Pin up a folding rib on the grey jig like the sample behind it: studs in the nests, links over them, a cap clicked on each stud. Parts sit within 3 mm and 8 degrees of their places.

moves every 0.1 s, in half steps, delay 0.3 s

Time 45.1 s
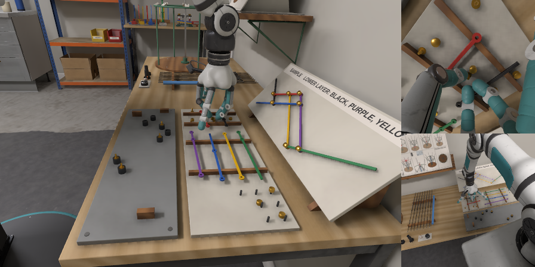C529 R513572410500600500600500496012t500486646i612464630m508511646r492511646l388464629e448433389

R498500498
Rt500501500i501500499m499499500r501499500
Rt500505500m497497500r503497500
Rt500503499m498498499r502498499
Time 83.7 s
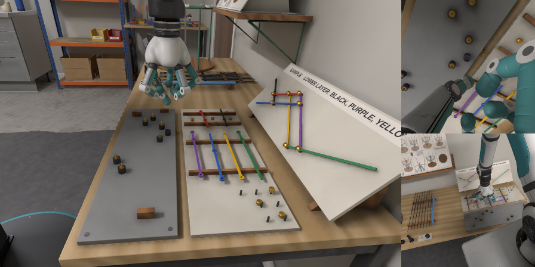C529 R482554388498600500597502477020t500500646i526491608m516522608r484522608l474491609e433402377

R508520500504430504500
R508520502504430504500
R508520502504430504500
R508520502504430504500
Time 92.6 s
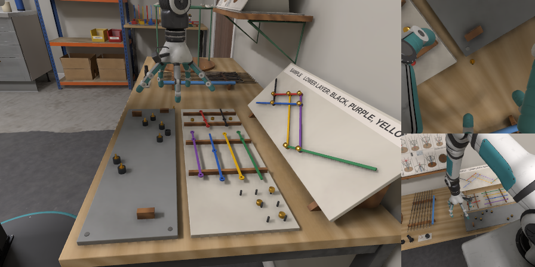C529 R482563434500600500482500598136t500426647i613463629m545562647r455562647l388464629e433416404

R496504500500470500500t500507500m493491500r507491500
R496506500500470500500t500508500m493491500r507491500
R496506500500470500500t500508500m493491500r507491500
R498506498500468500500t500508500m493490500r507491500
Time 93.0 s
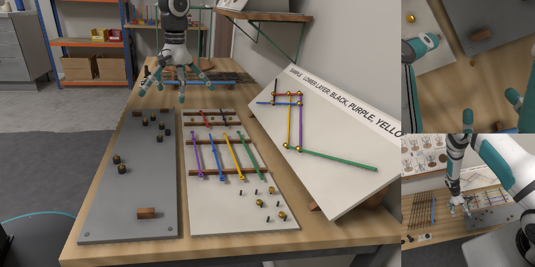C529 R482564435500600500463500593114t500432647i613463629m537551647r463551647l388464629e433417404

R498506498500468500500t500508500m493490500r507490500
R498506500500470500500t500508500m493490500r507490500
R498506500500470500500t500509500m493491500r507490500
R498504500500470500500t500510500m493491500r507491500
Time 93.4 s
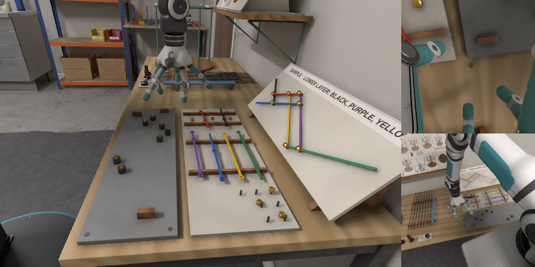C529 R481566435500600500442500582089t500442647i613463629m529540647r471540647l388464629e433418404

R496504498500472500500t500511500m493491500r507491500
R496504498502474500500t500511500m493490500r507491500
R496504498502476500500t500511500m493490500r507490500
R498504500500476500500t500511499m493490499r507490499
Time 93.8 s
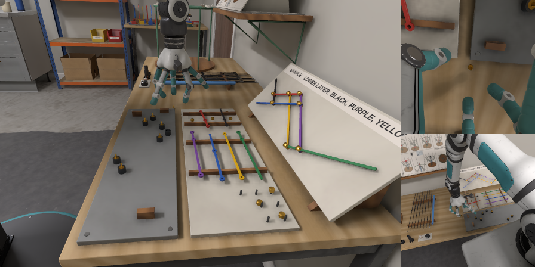C529 R481567435500600500425500566063t500453647i613463629m521529647r479529647l388464629e434419405

R498504500500478500500t500511499
R498504498500480500500t500511500m496495500r504495500
R498502498500484500500t500511500m497496500r503496500
R498502498500486498500t500511500m498497500r502497500
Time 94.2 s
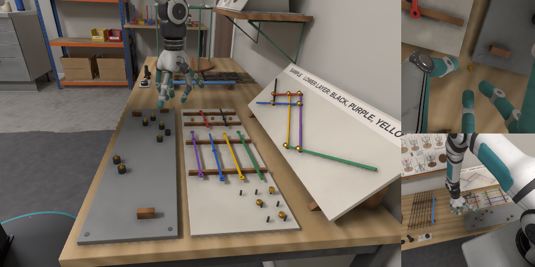C529 R481568435500600500414500551034t500467647i613463629m513518647r487518647l388464629e434420405

R498500498500488498500t500504498i499500501m497495498r503495498l500500501
R498500498500488500500t500499500i500499500m500499500r500499500
R498500498500490500500t500502500i500499500
R498500498500494500500t500505498i499501501m497496498r503496498
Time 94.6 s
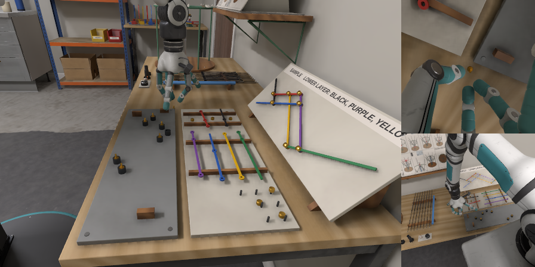C529 R480570436500600500408500539016t500481647i613463629m509512647r491512647l388464629e434421406

R498500498500494500500t500514492i496502503m492490492r508490492l502501502
Rt500500501i500501500m501501500r499501500l498499498
R500498498502498500500t500497502m500502501r500502501l498499498
Rt500502499i498501502m496498498r504498498l501500500
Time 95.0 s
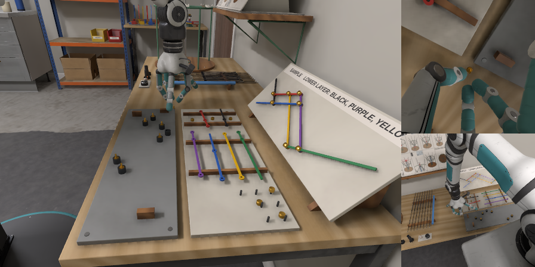C529 R480570436500600500405500532011t500485646i613463629m508510646r492510646l389464631e434421406

Rt500511493i494502505m492492493r508492493l505502504
R498498498500500500500t500508495m494493495r506493495l507502506
Rt500502499i494502505m496497497r504497497l506502505
Rt500495503i494502505m499502501r501502501l507502505
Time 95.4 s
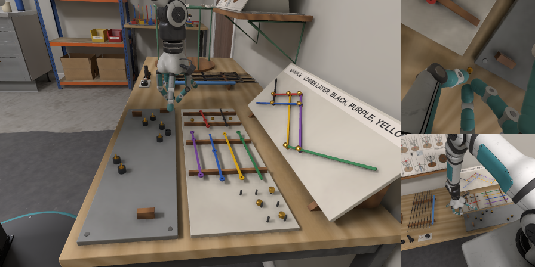C529 R480570436500600500405500530006t500488644i611464630m507508645r493508645l389464631e435421406

Rt500493504i494502504m500504502r500504502l503501502
Ri494502504l498499499
R500502498t500501499m497500499r503500499l496499497
R498512496t500499502i512496491m501504502r499504502l491497492
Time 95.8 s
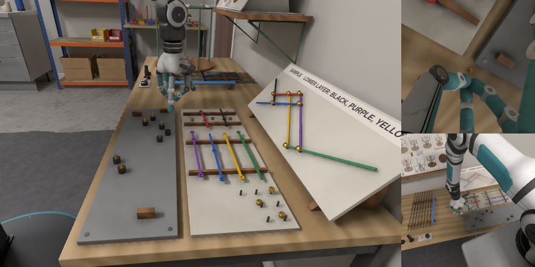C529 R480570436500600500404500530000t500492642i604467637m506505643r494505643l399467639e435421406

R498520496i512496491
R498522496i511496491l491497493
R498518498
R500510498l495499496
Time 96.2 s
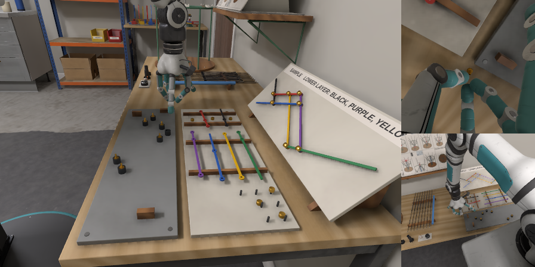C529 R480572435500600500404500530006t500488644i602467638m507508645r493508645l398467638e435422406

R500506498l496499497
Rl496499496
hold
Rt500501500m499499500r501499500l497499497
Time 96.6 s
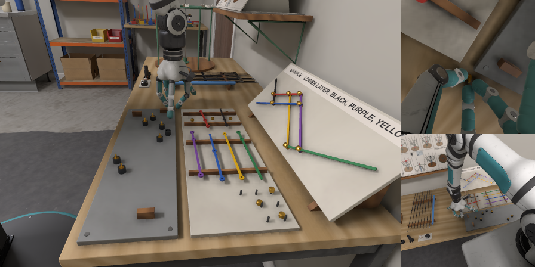C529 R480576435500600500405500530012t500486647i612464630m508511647r492511647l392465633e436425407

Rt500505500m498497500r502497500
Rt500503498m498497498r502497498
Rt500501500m499499500r501499500
Rt500501499m499499499r501499499
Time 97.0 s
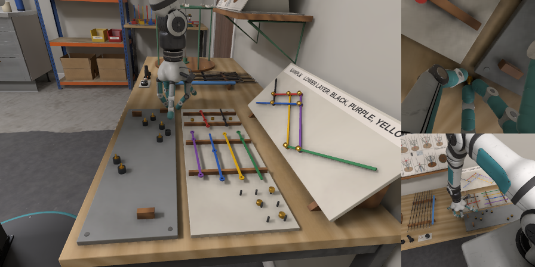C529 R480576435500600500405500530011t500486647i613463629m508511647r492511647l391465632e436426407

Rt500505498i499500501m497496498r503496498l498499498
Rt500509495i496501504m494493495r506493495l501500501
Rt500509495i493502506m494493495r506493495l505501504
Ri493502506l506502505
Rt500506497i494502505r504496497l506502505
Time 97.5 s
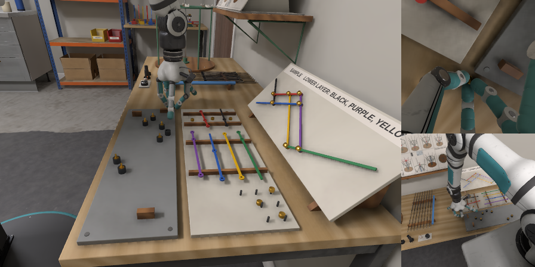C529 R480576435500600500405500530004t500490645i612463630m507508646r493508646l390464632e436426407

R498490498t500505497i494502505m496495496r503497497l506502504
R498480498t500504498i495502504m497495497r503497498
R498468496m497496497l503501502
R498456492t500503498r502498498l505502503
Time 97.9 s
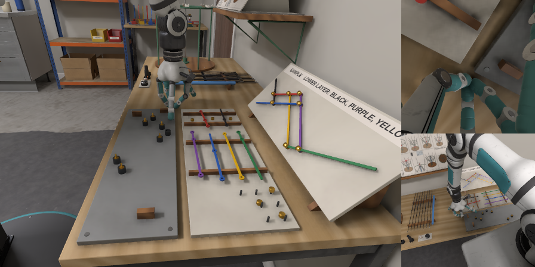C529 R480576435500600500405500530000t500493644i605466636m506507645r495506645l396466637e436426407

R500454472m497496498l506502503
R500460448r502498499
R501474420i499500500l504501502
R503488396l505502502
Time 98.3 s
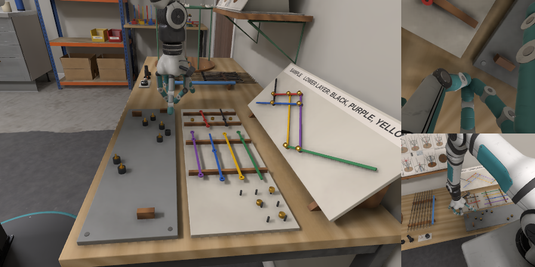C529 R480570435500600500405500530000t500493645i600467640m506507645r495506645l401468640e434420405

R501498384
R501500384i496501502
R501502388i494502503
R501502396i494502503
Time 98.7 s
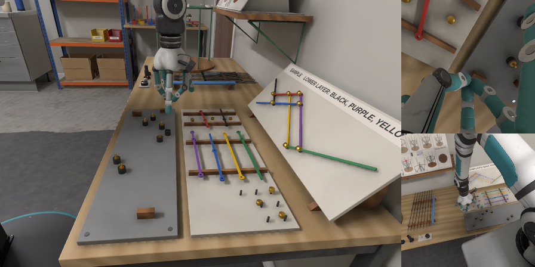C529 R480564419500600500405500530001t500493645i599468641m506507646r494506646l408470644e435413396

R501502420i495502503
R498502448i495502502m498496497
R500500474
R500498490
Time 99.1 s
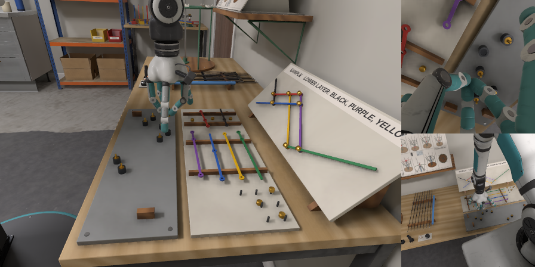C529 R481565395500600501404500530001t500493645i594469643m506507646r494506646l411471645e438410382

R498498498
hold
hold
hold
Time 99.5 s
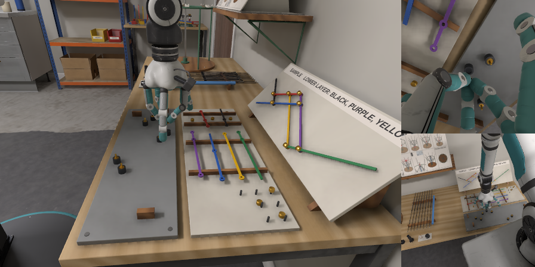C529 R481565387500600500404500530001t500493645i589471645m506507645r495506645l411471645e439410378

R500510498
R500520498
R500522498
R500516500
